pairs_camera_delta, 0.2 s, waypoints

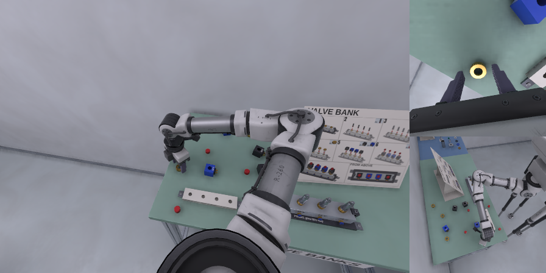R -108 120 699, 0 69 72, 63 56 -54, 54. Base. Camera 614, 0 -69 -72

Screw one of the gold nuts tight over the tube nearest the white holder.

position x=+0 y=+8 z=+7 rotation rx=+0.1 ry=+0.0 rz=+0.0 | base forward=+0 left=+0 turn_left=+0.0
